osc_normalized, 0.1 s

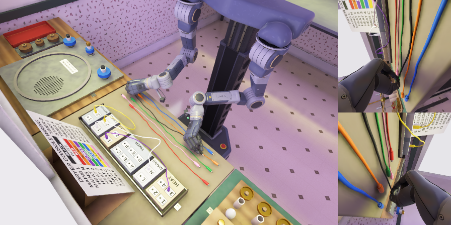R 386 -302 28, -8 -82 -57, 99 -12 3, 1, tips 14 35 124, 16 57 126, 7 44 67, -10 41 59, -22 41 53. L 393 214 27, 9 81 -57, -100 9 -3, 1, tips 14 -33 125, 16 -54 126, 7 -44 71, -10 -40 63, -21 -39 57. Base. Camera 883 437 920, -47 -41 -78, -71 70 7

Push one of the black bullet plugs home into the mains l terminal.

[0.000, 0.003, 0.003, 0.006, -0.002, 0.000, 1.00, 0.000, 0.000, 0.000, 0.000, 0.000, 0.000, 0.000, 0.000, 0.000, 0.000, 0.000, 0.000, 0.000, 0.000, 0.000, 0.002, 0.000, 0.006, 0.000, 0.000, 0.000, 1.00, 0.000, 0.000, 0.000, 0.000, 0.000, 0.000, 0.000, -0.001, -0.006, 0.000, 0.000, 0.000, 0.000, -0.003, -0.006, 0.000, 0.000, 0.000]
